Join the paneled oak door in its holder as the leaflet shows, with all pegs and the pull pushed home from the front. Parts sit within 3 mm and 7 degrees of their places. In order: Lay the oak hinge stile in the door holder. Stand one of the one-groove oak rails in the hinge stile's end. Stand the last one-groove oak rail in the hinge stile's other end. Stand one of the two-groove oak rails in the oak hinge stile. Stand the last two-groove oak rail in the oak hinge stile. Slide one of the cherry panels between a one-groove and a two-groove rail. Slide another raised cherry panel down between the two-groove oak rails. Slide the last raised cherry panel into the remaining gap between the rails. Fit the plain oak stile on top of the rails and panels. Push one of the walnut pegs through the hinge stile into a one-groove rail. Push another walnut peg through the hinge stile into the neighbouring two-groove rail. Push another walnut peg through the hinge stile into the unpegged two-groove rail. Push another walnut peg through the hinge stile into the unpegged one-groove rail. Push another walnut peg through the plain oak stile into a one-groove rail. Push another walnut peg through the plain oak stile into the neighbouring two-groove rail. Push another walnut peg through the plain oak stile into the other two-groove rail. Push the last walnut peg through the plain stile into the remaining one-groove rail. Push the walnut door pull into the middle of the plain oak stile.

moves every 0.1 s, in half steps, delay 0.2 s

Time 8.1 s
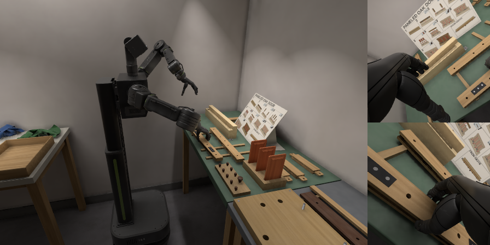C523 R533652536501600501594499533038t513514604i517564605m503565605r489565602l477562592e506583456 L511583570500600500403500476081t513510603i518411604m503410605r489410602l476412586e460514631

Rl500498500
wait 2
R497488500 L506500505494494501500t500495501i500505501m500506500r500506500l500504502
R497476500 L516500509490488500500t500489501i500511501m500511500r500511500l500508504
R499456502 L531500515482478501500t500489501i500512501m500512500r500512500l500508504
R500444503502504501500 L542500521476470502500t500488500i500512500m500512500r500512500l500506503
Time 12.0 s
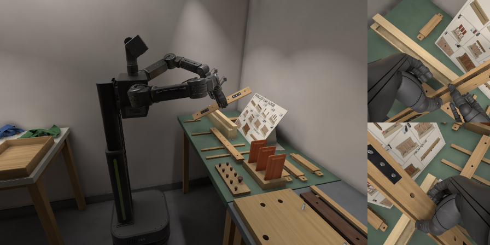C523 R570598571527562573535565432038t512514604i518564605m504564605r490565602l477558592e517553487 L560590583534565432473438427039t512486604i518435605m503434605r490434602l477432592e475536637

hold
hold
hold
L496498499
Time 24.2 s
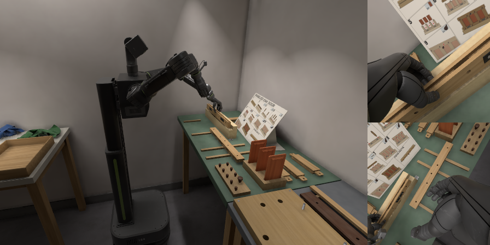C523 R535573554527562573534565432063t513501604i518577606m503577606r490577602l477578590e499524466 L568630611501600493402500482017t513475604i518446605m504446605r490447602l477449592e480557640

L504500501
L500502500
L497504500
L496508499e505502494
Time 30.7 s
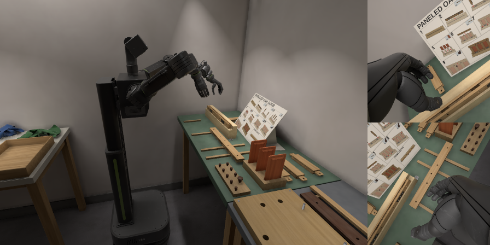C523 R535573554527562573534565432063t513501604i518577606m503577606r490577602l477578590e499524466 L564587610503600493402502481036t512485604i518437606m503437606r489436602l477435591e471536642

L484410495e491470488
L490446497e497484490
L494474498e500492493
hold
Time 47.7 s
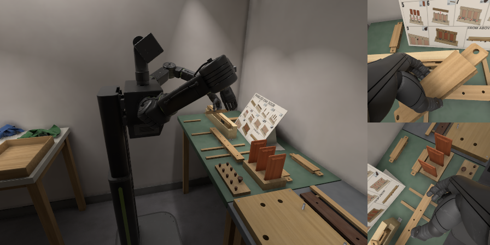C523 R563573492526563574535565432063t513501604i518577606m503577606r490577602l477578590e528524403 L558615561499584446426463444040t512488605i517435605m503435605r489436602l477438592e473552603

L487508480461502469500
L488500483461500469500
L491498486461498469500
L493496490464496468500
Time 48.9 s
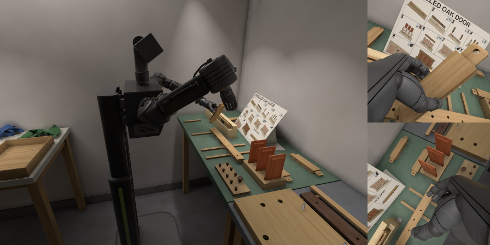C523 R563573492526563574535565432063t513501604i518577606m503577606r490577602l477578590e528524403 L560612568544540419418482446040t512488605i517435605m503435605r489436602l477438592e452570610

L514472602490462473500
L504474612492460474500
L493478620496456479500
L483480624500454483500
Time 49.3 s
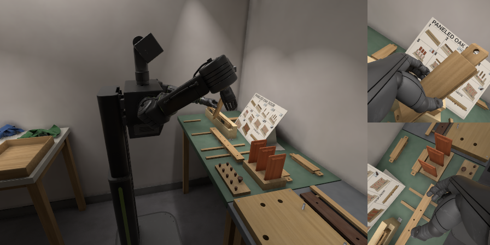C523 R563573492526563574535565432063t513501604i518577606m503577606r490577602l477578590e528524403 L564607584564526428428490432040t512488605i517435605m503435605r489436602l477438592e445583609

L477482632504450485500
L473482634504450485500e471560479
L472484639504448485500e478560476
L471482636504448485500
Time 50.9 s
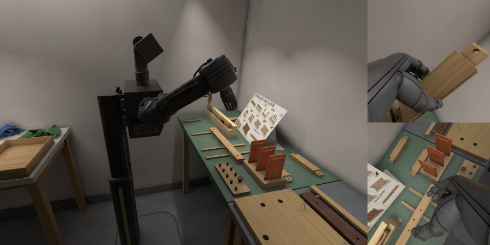C523 R563573492526563574535565432063t513501604i518577606m503577606r490577602l477578590e528524403 L556604653600505501500505400040t512488605i517435605m503435605r489436602l477438592e447613595

Lt503464488r500505499l500502500
hold
L498496496500498497500
L500496497498494496500
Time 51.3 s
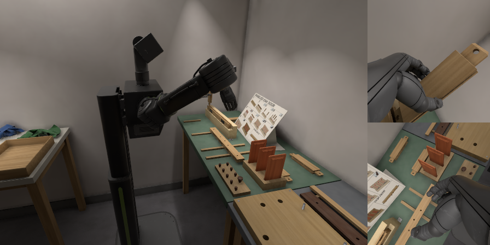C523 R563573492526563574535565432063t513501604i518577606m503577606r490577602l477578590e528524403 L556604653600505501501505400040t512488605i517435605m503435605r489436602l477438592e447613595

L500498497498492493500
L500498497498490493500
L500498497498492493500
hold
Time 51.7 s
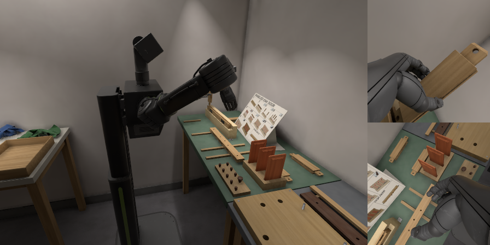C523 R563573492526563574535565432063t513501604i518577606m503577606r490577602l477578590e528524403 L556604654600502505505504400040t513488605i517435605m503435605r489436602l477438592e449616592

hold
hold
hold
hold
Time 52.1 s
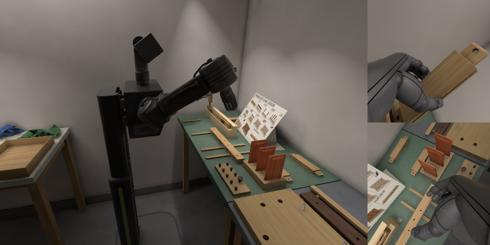C523 R563573492526563574535565432063t513501604i518577606m503577606r490577602l477578590e528524403 L556604654600501507507503400040t513488605i517435605m503435605r489436602l477438592e451618591

hold
L498496496
hold
L498494496
hold
L498496496t501464488i500521495m501510498
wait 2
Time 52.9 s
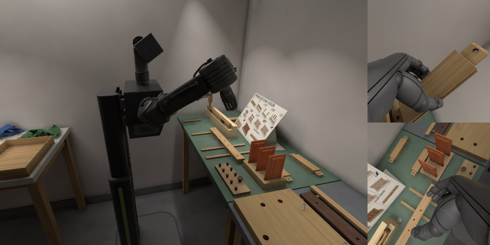C523 R563573492526563574535565432063t513501604i518577606m503577606r490577602l477578590e528524403 L557604653600501507507503400040t513488605i517435605m503435605r489436602l477438592e451618591

L498498496
L498502496503500500500
L498506496
L500510497
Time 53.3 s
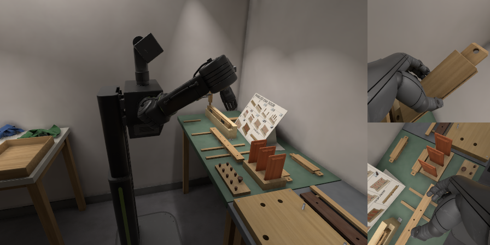C523 R563573492526563574535565432063t513501604i518577606m503577606r490577602l477578590e528524403 L556604653600501507507503400040t513488605i518435605m504435605r489436602l477438592e451618590

L500510497502502501500
L498510499
L497510498
L497512498
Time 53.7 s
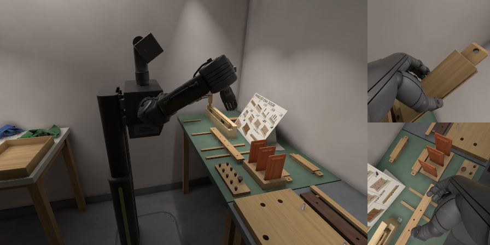C523 R563573492526563574535565432063t513501604i518577606m503577606r490577602l477578590e528524403 L557606653600501506506504400040t513488605i518435605m504435605r489436602l477438592e451619590

L498512496
L498512496
L500510497
L498510499
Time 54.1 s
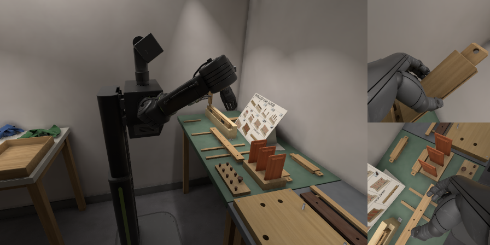C523 R563573492526563574535565432063t513501604i518577606m503577606r490577602l477578590e528524403 L557609653600501506506504400040t513488605i518435605m504435605r489436602l477438592e451620588

L498510499
L497512498
L498512496
L498512496
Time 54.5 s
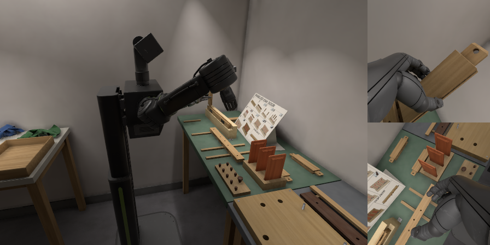C523 R563573492526563574535565432063t513501604i518577606m503577606r490577602l477578590e528524403 L556611653600501506506504400040t513488605i518435605m504435605r489436602l477438592e452621587

L498512496
L500512497
L498512499
L498510499
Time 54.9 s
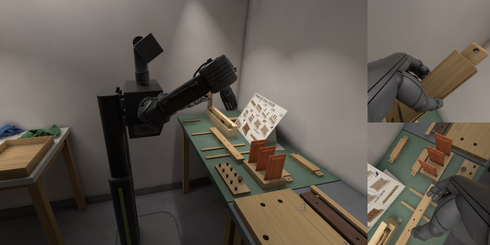C523 R563573492526563574535565432063t513501604i518577606m503577606r490577602l477578590e528524403 L557614653600501506506504400040t513488605i518435605m504435605r489436602l477438592e453623586

L498508496
hold
hold
hold
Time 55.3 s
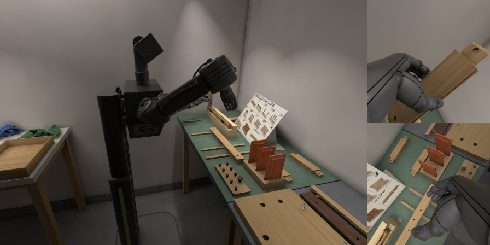C523 R563573492526562574535565432063t513501604i518577606m503577606r490577602l477578590e528524403 L556615653600501506506504400040t513487605i518435605m504435605r489436602l477438592e454623585

L500502497t499472493i500516497m499508498r501504500l501502500
L498500499t499490499i500506500m500503500r500501500l500501500
L498498499t500501500i500499500m500499500r500499500l500499500
L498496499t500501500l499498500
Lt500501500i500498500m500498500r500498500l500497500
L498494496t500501500i500498500m500497500r500497500l500497500
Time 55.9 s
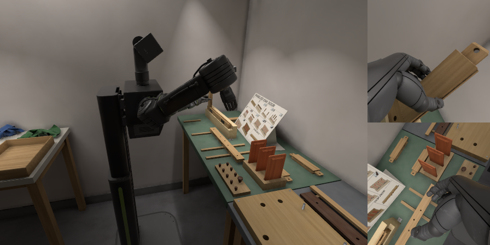C523 R563573492526563574535565432063t513501604i518577606m503577606r490577602l477578590e528524403 L557615653600501506506504400043t513489605i519433606m504434606r489435602l478438592e454623585

Lt500506500i500494500m500494500r500494500l500493500
Lt499510499i499490499m500490499r500489500l500490500
L490498497i499491500l500490499
L482498497t499504500i499496500m499496500l500494499
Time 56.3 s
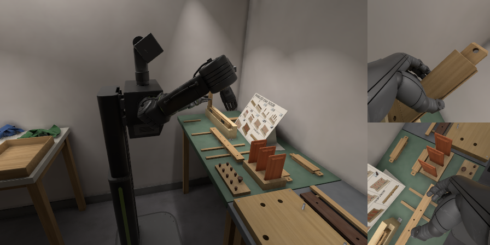C523 R563573492526563574535565432063t513501604i518577606m503577606r490577602l477578590e528524403 L557615653600501506506504400051t513493605i518429606m504429606r489431602l477432592e453623585

L465498497
L452496494i500501500e453500503
L449496495t500499500e450500503
L456496495l500499500e459500502
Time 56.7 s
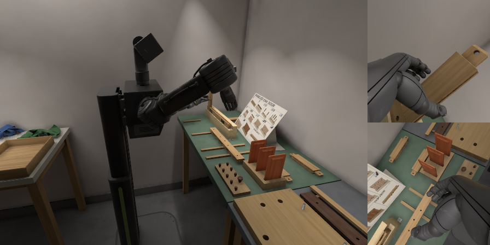C523 R563573492526563574535565432063t513501604i518577606m503577606r490577602l477578590e528524403 L553615653600501506506504400063t512499605i517423606m503423605r489423602l477424591e449624585

L471498496e474500501
L485498496l500499500e490500500
Le497500500
hold
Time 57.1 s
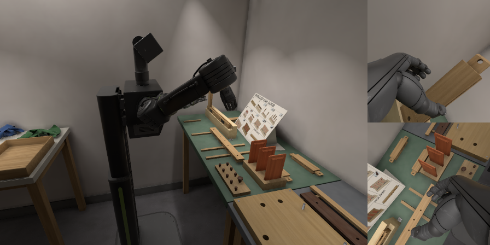C523 R563573492526563574535565432063t513501604i518577606m503577606r490577602l477578590e528524403 L547615653600501506506504400062t512498604i518423605m503424606r489423602l477422591e443623586

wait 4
L498498499
hold
hold
L498498499
hold
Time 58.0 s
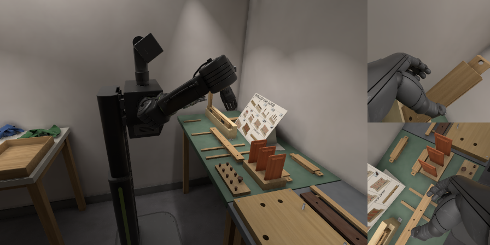C523 R563573492526563574535565432063t513501604i518577606m503577606r490577602l477578590e528524403 L547615653600501506506504400062t512498604i518423605m503424606r489423602l477422591e443623586

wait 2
L494494495508502503500t500495500i500504500m500504500r500505500l500503501
L489490492515504506500
L482482487526506512500t500499500i500500499m500500499
L478476483535508516500t501490500i500504500m500503500
L474472481540510520500t500499500i500501500m500501500
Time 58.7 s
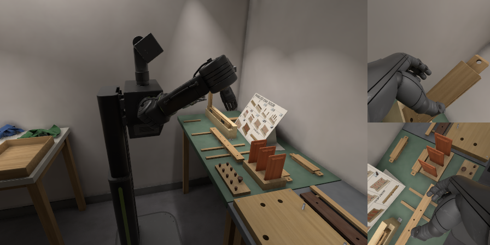C523 R563573492526563574535565432063t513501604i518577606m503577606r490577602l477578590e528524403 L545614652600504505504511401055t512494604i518427605m503427605r489427602l477425592e441623586

L473472480544512521500t500493500i500504500m500503500
L473472480544514521500t500503500i500499500m501500500
L474472481544514521500t500503500i500499500m501500500
L474472481542512521500i500499500m500499500
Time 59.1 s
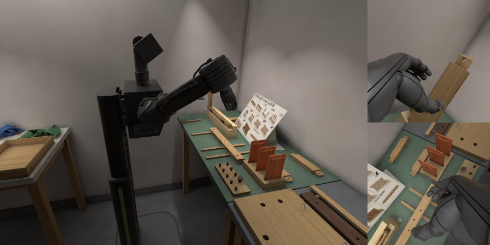C523 R563573492526563574535565432063t513501604i518577606m503577606r490577602l477578590e528524403 L541610649599515501496534406048t513490605i517429605m503428605r489428602l477425592e434620589

L474472481542512521500
L474472481542512521500
L473474480543514522500
L471484479543516522500
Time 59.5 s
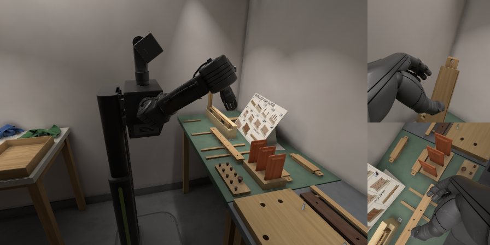C523 R563573492526563574535565432063t513501604i518577606m503577606r490577602l477578590e528524403 L537606647596527499484554418053t513493605i518428605m503428605r489428602l477425592e427614592

L470496480542516524500
L470506480540516527500
L469512482539516529500
L468516479539518529500
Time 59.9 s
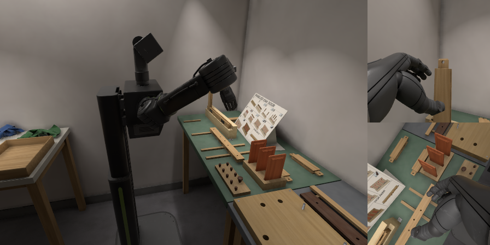C523 R563573492526563574535565432063t513501604i518577606m503577606r490577602l477578590e528524403 L532605644591540499469569434053t513493605i518428605m503427605r489428602l477425592e420609594

L468518479539518529500e469470505
L468518479539518529500
L467518481539518529500
L467520481539518529500
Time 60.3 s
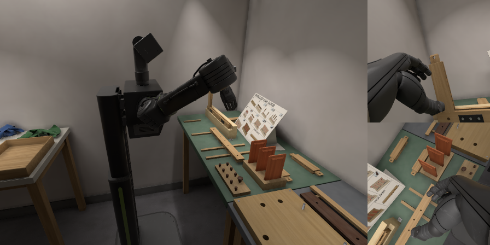C523 R563573492526563574535565432063t513501604i518577606m503577606r490577602l477578590e528524403 L527609641584555501452575454053t513493605i518428605m503427605r489428602l477425592e414603595

L468520479539518529500
L467520481537516530500
L466520482536516529500
L460524487533518529500
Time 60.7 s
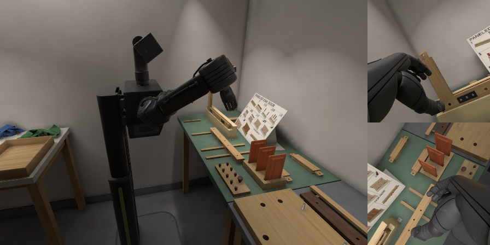C523 R563573492526563574535565432063t513501604i518577606m503577606r490577602l477578590e528524403 L522613638574567507436573476053t513493605i518428605m503427605r489428602l477425592e409597595

L456528492532518531500
L451532496531518533500e480476497
L448534496531520535500e482486494
L447536498531520535500e483500490
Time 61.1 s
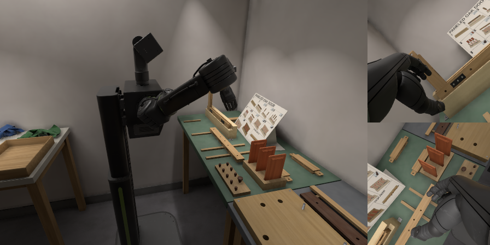C523 R563573492526563574535565432063t513501604i518577606m503577606r490577602l477578590e528524403 L515618637562577514423563496053t513493605i518428605m503427605r489428602l477425592e405592595

L447536498531520535500e485510486
L446538499531518535500e488520483
L447538498530518537500e490522483
L447538498530518537500e492526481
